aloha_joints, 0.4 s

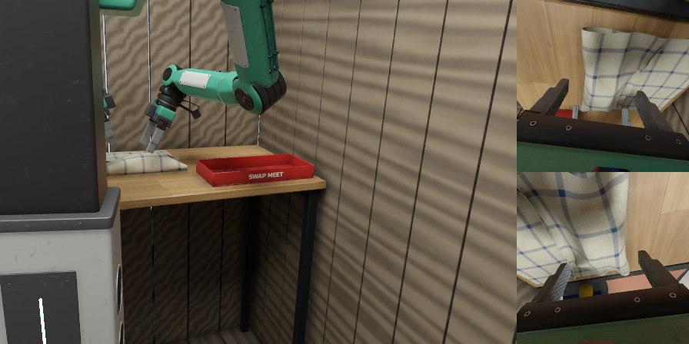R joints 29 19 -38 76 56 -83 -74, 582 -108 79, -9 43 -90, -98 -20 1, 100. L joints 47 23 -79 91 50 -63 -13, 547 -11 109, 16 -32 -93, 97 20 9, 97. Torso joints 871. Base. Camera -715 -153 373, 94 -21 -28, -20 -98 5
[0.827, 0.396, -1.380, 1.581, 0.873, -1.091, -0.222, 0.88, 0.507, 0.326, -0.657, 1.322, 0.983, -1.445, -1.296, 0.91, 0.871, 0.000, 0.000, 0.000]

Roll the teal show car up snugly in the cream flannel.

[0.819, 0.400, -1.379, 1.591, 0.865, -1.083, -0.215, 0.88, 0.496, 0.328, -0.651, 1.328, 0.995, -1.438, -1.303, 0.91, 0.871, 0.000, 0.000, 0.000]
